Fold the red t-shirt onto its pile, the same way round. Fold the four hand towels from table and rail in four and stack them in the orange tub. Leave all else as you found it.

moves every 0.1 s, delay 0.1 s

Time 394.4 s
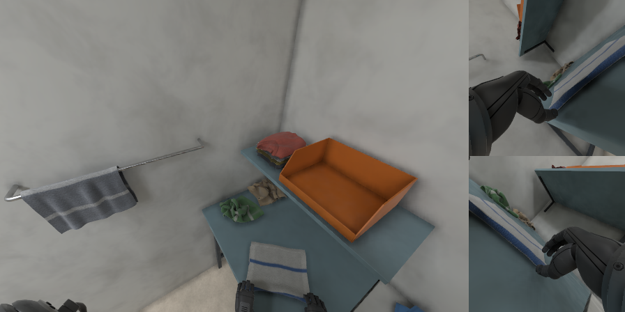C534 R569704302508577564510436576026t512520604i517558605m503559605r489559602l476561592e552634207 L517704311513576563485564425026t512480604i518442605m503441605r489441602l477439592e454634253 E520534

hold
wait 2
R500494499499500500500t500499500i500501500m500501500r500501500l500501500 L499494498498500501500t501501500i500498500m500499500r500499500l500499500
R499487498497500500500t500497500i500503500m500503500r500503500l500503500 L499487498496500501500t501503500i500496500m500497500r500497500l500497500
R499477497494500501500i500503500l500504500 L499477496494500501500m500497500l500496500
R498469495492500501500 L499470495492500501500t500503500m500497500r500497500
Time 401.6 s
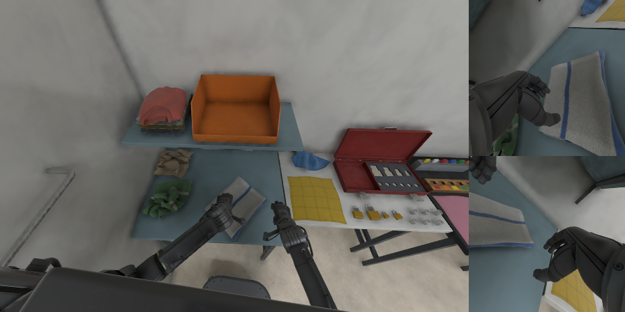C550 R543680317500598518503482598044t513511604i518568605m503568605r489568602l477570592e562627216 L495679327499600501488501401045t512489604i518432605m503432605r489432602l477430592e436626253 E507550

R487500504492508500500e491503516 L497499521491513501500
R490500503 L497500515496511500500
R494500501497504500500
L499499503500503500500
hold
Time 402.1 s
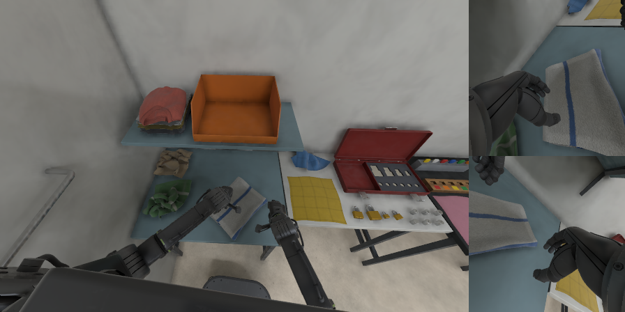C550 R540681318501599511510489599044t513511604i518568605m503568605r489568602l477570592e560627219 L495679332498600494475494403045t512489604i518432605m503432605r489432602l477430592e435624261 E507550

hold
hold
R494501502499503501500e498501506 L498502507499506500500
R488502503497506501500e495501512 L496504515498512500500
R483504505496508501500e492502517 L495505522498517501500
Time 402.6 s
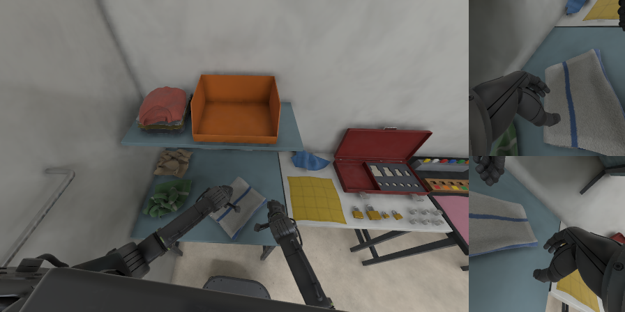C550 R539681319500600510512490599044t513511604i518568605m503568605r489568602l477570592e559628220 L494679333498600493472493404045t512489604i518432605m503432605r489432602l477430592e434624262 E507550

R480507506495510501500e490502520 L495507525498518501500
R479508507495511501500e489502523 L495508525498519501500
R478509506494511501500e489501524 L494509524498519500500
R479510506495511501500e489500525 L495510521500519499500
R478512506497512501500i500501500e488499525 L496512519501519498500i500499500r500499500
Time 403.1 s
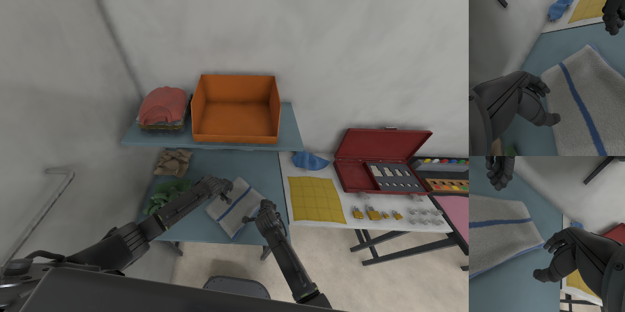C550 R531684321500600502526498597044t513511604i518568605m503568605r489568602l477570592e556628227 L492683343495599491449490415045t512489604i518432605m503432605r489432602l477430592e432619273 E507550

R479516506498512501500e487498525 L496517517502519497500
R478521506499513500500e486497527 L496522516503519496500
R477525506500513500500e486496530 L496528514504518496500
R478528506500513500500t500499500r500501500e486494534 L496531513505517496500t500501500m500499500
R481525505500511500500e488493533 L497528510505515497500
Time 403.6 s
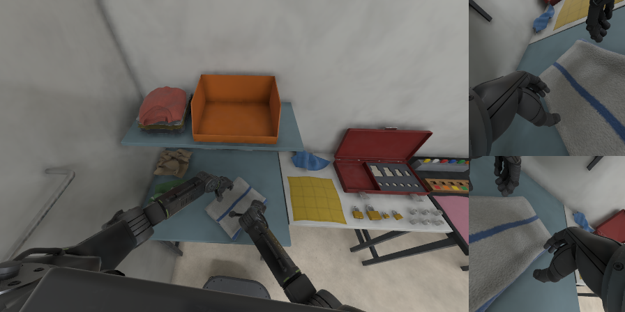C550 R521694324500600500544500590045t513511604i518568605m503568605r489568602l477570592e550627240 L491693350498600496426496433045t512489604i518432605m503432605r489431602l477430592e436614284 E507550

R486521503500509500500e490493529 L498523508505512497500
R491513502e494495519 L499514504
hold
hold
hold
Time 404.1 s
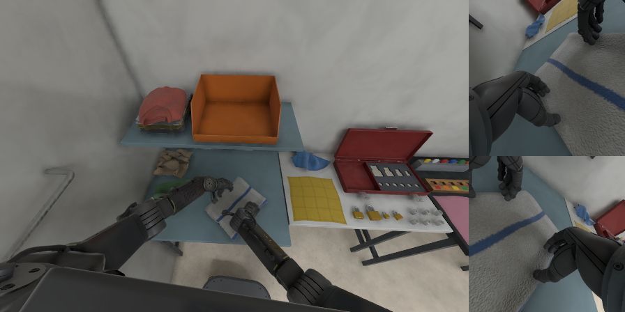C550 R517699325500600500551500586046t513510604i518568605m503568605r489569602l477570592e547625247 L490699352500600500420500441046t512490604i518432605m503431605r489431602l477430592e442613286 E507550

hold
L501499499
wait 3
R501500499
L501498498
hold
R501499499
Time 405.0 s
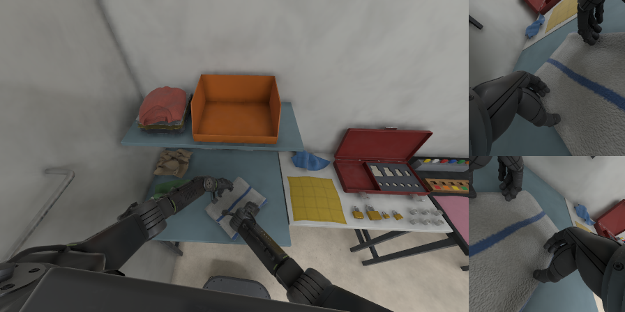C550 R517699325500600500550500586046t513510604i518568605m503568605r489569602l477570592e547625248 L491699352500600500420500441046t512490604i518432605m503431605r489431602l477430592e442613287 E507550

hold
R501499499
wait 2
R500500499 L501500499
R500501499 L501501499
L501502499
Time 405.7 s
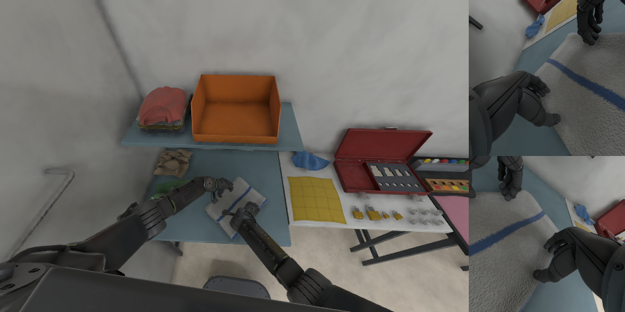C550 R518699325500600500551500586046t513510604i518568605m503568605r489569602l477570592e547625248 L491700352500600500420500441046t512490604i518432605m503431605r489431602l477430592e443613287 E507550

R501501499 L500502499
R501501499 L500503498
L500503498
R500501499 L500503498
R500501499 L500503499
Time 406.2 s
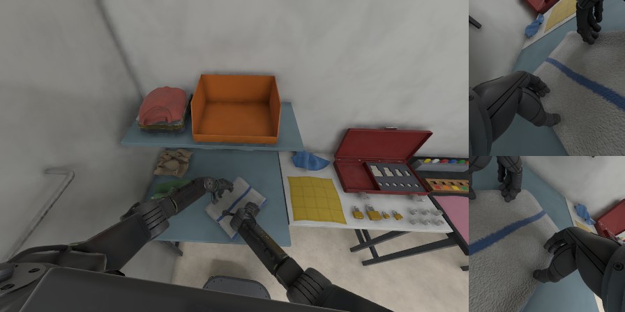C550 R518700325500600500550500586046t513510604i518568605m503568605r489569602l477570592e547625248 L491701352500600500420500441046t512490604i518432605m503431605r489431602l477430592e444613287 E507550

L500503499
R501501500 L501503499
R501501500
L500501498
R500502499 Li500499501m501500501
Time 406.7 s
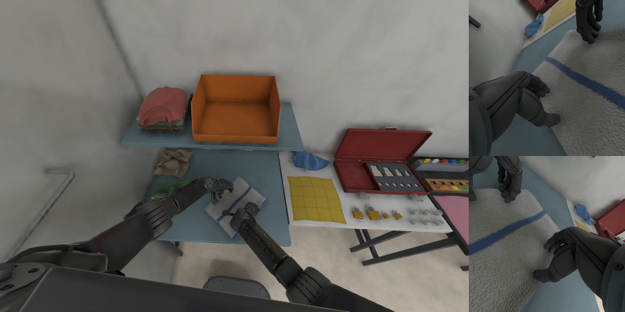C550 R518700326500600500550500586046t513510604i518568605m503568605r489569602l477570592e547625249 L491702353501600500420501441046t512490604i518432605m503432605r489431602l477430592e446613288 E507550

hold
Rt500504500i500498500m500499500r500494500l500496500 L500501498t500496500i500502500r500505500l500505500
Rt501511499i500495499m500497499r500493500l500494500 L500502498t501489499i500506499m500502499r500506500l500506500
R501501499t501518497i500491499m500495499 Lt501482498i500509499m500504499r500506500
R501502500t501518497i500490499m500494499r500496500l500496500 Lt501481497i500510499m500505499r500504500l500503500
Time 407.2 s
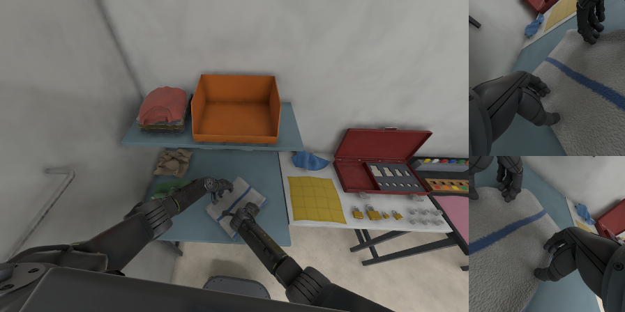C550 R518701325500600500550500586033t513519604i518564605m503566604r489563602l477565592e546625249 L491702353501600501420501441036t513483604i518435605m504433604r489436602l477435592e446613287 E507550

Rt500509499i500494500r500496500l500496500 Lt501489498m500505500r500504500l500503500
Rt500501500m500496500r500495500l500495500 L499501498t500497500r500505500l500505500
R500501499t500497501m500496500r500495500l500494500 Lt500503501m500504501r500505500l500506500
Rt500496501r500496500 Lt500504501i500502500r500504500
R500501499t500496502m500498501r500497500l500497500 L499502498499500501500t500504501r500503500
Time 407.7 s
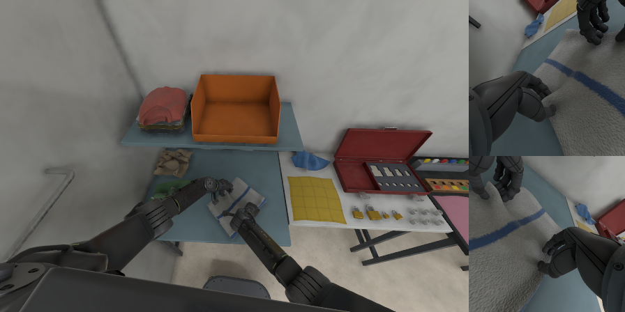C550 R518701325500600500550500586020t513526603i518558605m504560604r489557602l477559592e546625249 L491702353501600501420501441021t513473603i518441605m504439605r489442602l476441592e446613287 E507550

R500502499r500498500l500498500 Lt500504501r500502500l500502500
Rt499497501r500498500 Lt499504501i500501500
Rm500499500r500498500l500498500 Lr500501500
Rm500499500r500498500
Lt500503501
R500502499
L498501497i500500501
hold
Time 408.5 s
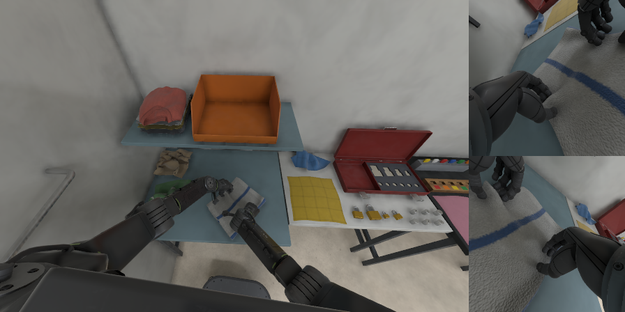C550 R518702326500600500550500586022t513524604i518557605m504559605r489553602l477555592e546625249 L491702353500600500420500441025t513478604i518441605m504440605r489445602l476443592e447612288 E507550

Lr500501500
Rt500497501i500501501r500501500 L499502498t500502500m499500500r500500501
Rt500494501i500504501m500502501r500505500l500505500 Lt500504500i500498500m500499500r500496500l500496500
Rt500492501i500506501m500505501r500510500l500509500 L499502498t500507500i500496499m500497500r500491500l500491500
Rt500491500i500507500m500506500r500510500l500510500 Lt500507501i500495500m500496501r500491500l501490500
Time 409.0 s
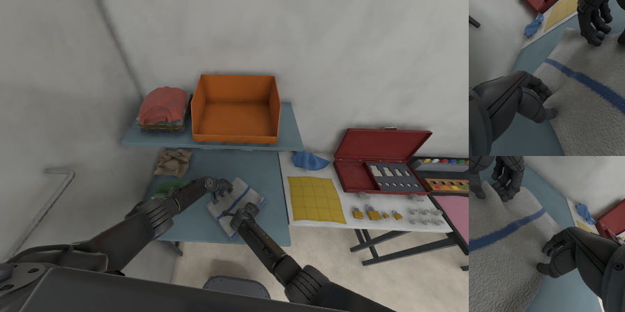C550 R518702326500600500550500586022t513523604i517557605m504559605r489554602l477556592e546625250 L491702353500600500420500441027t513479604i518441606m503439605r489444603l476443592e447613288 E507550

Rt500491500i500507500m500506500r500508500l500507499 Lt500506501i500495500m500496501r500493500
Rt500491500i500507500m500506500r500504500 Lt500505501i500495501m500496501
Rt500491501m499505501 Lt500505501m500496501
Rt500492501i500506501m499505502l500501500 Lt500504500i499495500
Rt500498501i500502501m500503502r500498500l500497500 Lt500501500i499498500m500499501r500502500l500502500
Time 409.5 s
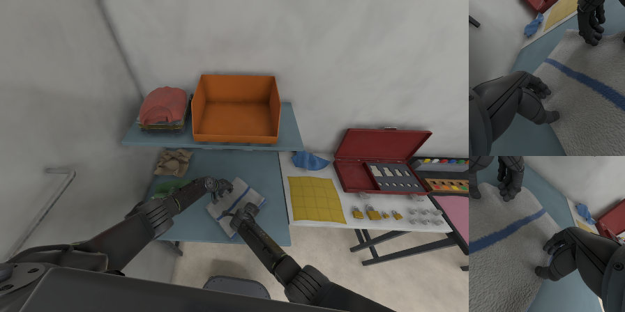C550 R517702326500600500550500586035t513515604i517564605m503563604r489565602l477566591e546625250 L491702353500600500420500441037t513486605i518437605m503436605r489435602l477433592e447613288 E507550

Rt501509499i500497500m500500501r500494500l500494500
Rt501516497i500492499m500498500 Lt500494499i500502500m500501500r500505500l500504500
Rt501519495i500490498m500497499 Lt501487498i500506500m500502500r500505500l500505500
R501502499t501511498i500493499r500497500l500498500 Lt501480496i500509499m500504499
Rt500503500m500498500r500497500l500497500 Li500509498m500505499r500503500l500503500
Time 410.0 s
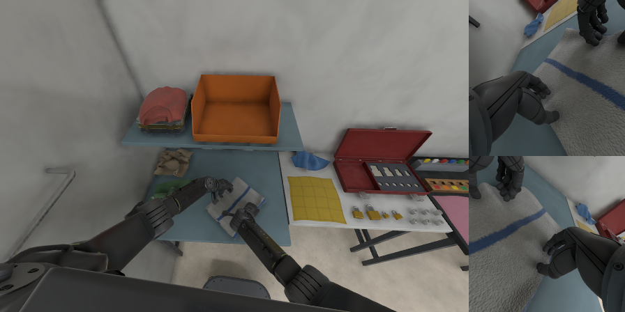C550 R518702326500600500550500586018t513529602i517558604m503560604r489559602l477560591e546625250 L491702353500600500420500441030t513480604i518438605m503437605r489440602l477438592e447613288 E507550

R501502498t500498501i500499500r500498500l500498500 Lt501487497i500509498m500505499r500504500l500504500
Rt499494502i500501501m500500501r500501500l500501500 Lt500497499i500506499m500504500r500504500l500505500
Rt499493502i500502501m500502501r500501500l500501500 Lr500504500
Rt499489502m500499501r500502500l500502500 Lt500500501r500503500l500503500
Rt500494502m500499501r500499500l500499500 L499502498t500494499i500506499m500504500
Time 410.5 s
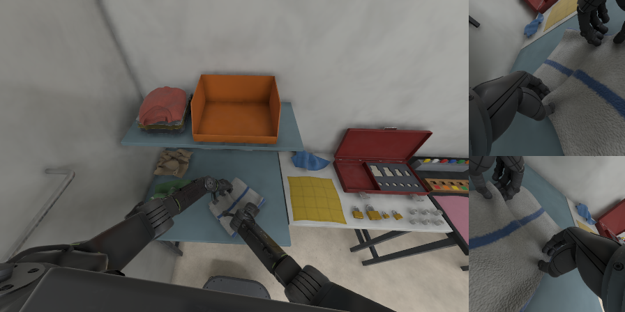C550 R518702326500600501550500586019t513527603i518557605m504560604r489558602l476560591e546625249 L491702353500600500420500441014t514470602i518444604m503442604r489445602l477444592e447613288 E507550

Rt500503500i500498500r500497500l501497500 Lt501492498i500507499r500502500
Rt501512497i500495499m500498499 Lt500493498m500504500r500502500l500502500
Rt502517495i500492498m500496499r500497500l500497500 Lt500496499i499505500r500502500
Ri500492498r500498500l500498500 Lt500492497i499507498m500505499r500502500l500502500
Rr500498500l500498500 Lr500502500l500502500
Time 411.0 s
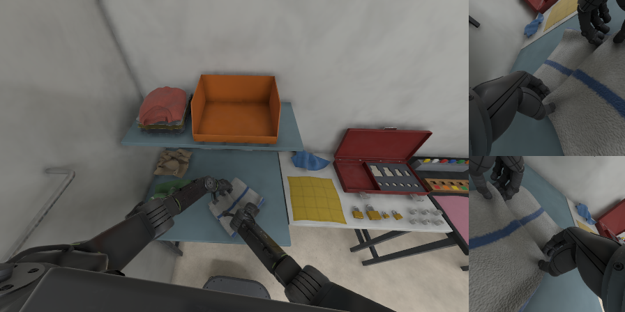C550 R518702326500600501550500586012t513532602i518555605m504559604r489555602l477557591e546625250 L491702353500600500420500441012t514469602i518445605m503444605r489448602l477446592e447613288 E507550

Ri500494498m500497499r500498500l500498500 Lt500490497i500508498m500505499r500502500
Rm500497500 Lt500490496
hold
Rt500505498i499494499r500499500l500499500 Lt500489496i499508498m501505499l500501500
R500502498m500497499 L499501498r500501500
Rr500499500l500499500
Rt501506498i500493498r500499500l500499500 Li500508498m500505499l500501500
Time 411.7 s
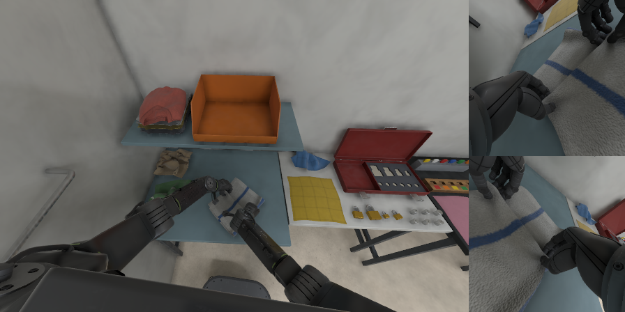C550 R518702326500600501550500586004t514537601i517552604m504555604r489552602l477554591e546625250 L491702353500600500420500441010t514468603i517447605m504445605r489450603l477449592e447613288 E507550

Rm500497500r500499500 L499502498r500501500
Rr500499500l500499500 Lt500489496
Li500508498
R500503498r500499500 Lm500505499
Rl500499500 Lt500488496r500501500l500501500
R500502498
L498501497i500508498m500506499
Lm500506498r500501499l500501500
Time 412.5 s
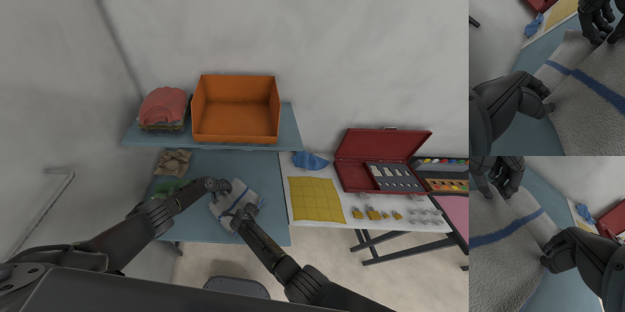C550 R517702326500600501550499586003t514538601i518552604m504555604r489550602l477552591e546625250 L491702353500600500420500441009t514468603i518448605m503446605r489451603l477450592e447613288 E507550

Lt500487495i499509497
L499502498r500502500
Lr500501500
hold
Rm500497499
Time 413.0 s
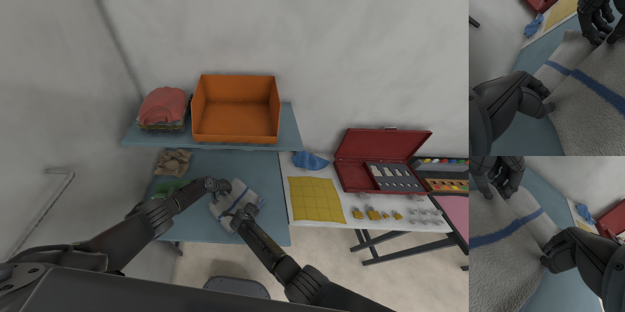C550 R517702326500600501550500586003t514538601i518552604m504555604r489550602l477552591e546625250 L491702353500600500419500441008t514468603i517449605m503447605r489453602l477451592e447613288 E507550

Rt501507497
R501500498 L498499498
R501496498500501500500 L498495498500500500500
R500489498e509501500 L498489498
R500482498i499493498e513501499 L499482498501500499500
R500476497501500499500 L499477497
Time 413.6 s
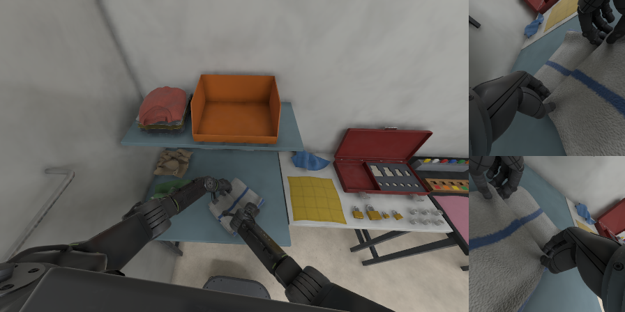C550 R518700325500600501551499586002t514538601i518552604m504553604r489550602l477552591e548625249 L491700352500600500419500441007t514468603i517449605m503448605r489453602l477451592e442613286 E507550

R500474497501500499500r500499500 L499473496502500499500
R500473496502500499500i500492498m500498500 L499472495502499498500
R501473497503500498500 L499471496502499497500l500501500
R501473497504499498500l500499500 L499472496502498496500
R501473497504499497500t501508497 L498472496503498496500
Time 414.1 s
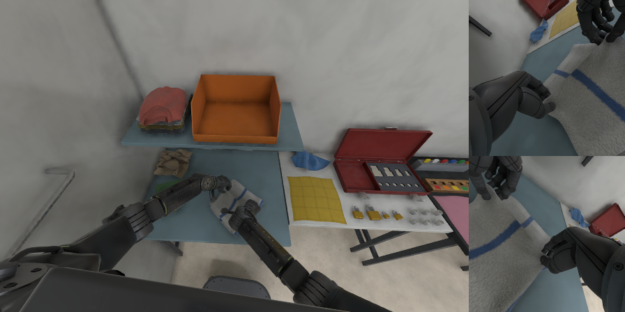C550 R518691325501600503551497586002t514538601i518551605m504553604r489549602l477552591e551626246 L490691351502600502420503440007t514468603i517449605m503448605r489453602l477451592e433612284 E507550

R501472497504498497500m500498499r500499500 L498472495503497496500
R501473497505498497500 L498472494503497496500
R501473496505498497500i499492497m500497499l500499500 L498472494504496495500
R501474496506497497500 L497473493504495495500
R501473497506496497500i499491497 L496473492505494495500
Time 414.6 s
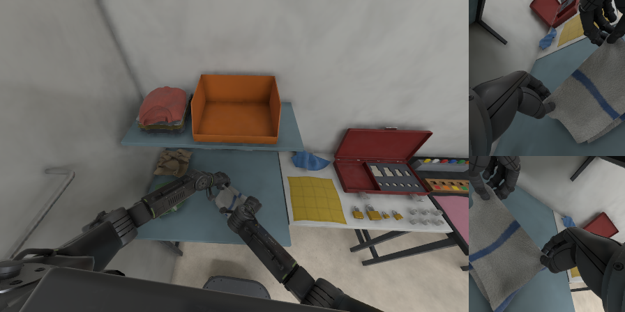C550 R518680324505599509549490587001t514538601i518552605m504553604r489548602l476550591e554627242 L490680350508600506422510438007t514468603i517449605m503448605r489453602l477452592e424612280 E507550

R502474497506496497500 L496474490505494495500
R502476497505496497500 L495476491504494495500
R502481497505496498500 L496480492504495496500
R502486498 L497485494503496497500
hold
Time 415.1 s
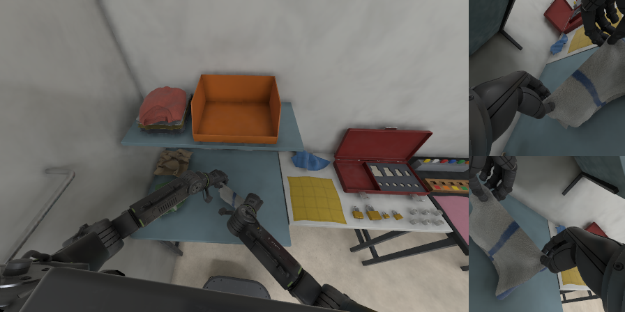C550 R518670324508598517543481588001t514538601i518552605m504552604r489548602l476550591e558627240 L488670347514598513429519432007t514467603i517449605m503448605r489453602l477452592e417613272 E507550

hold
hold
hold
hold
hold
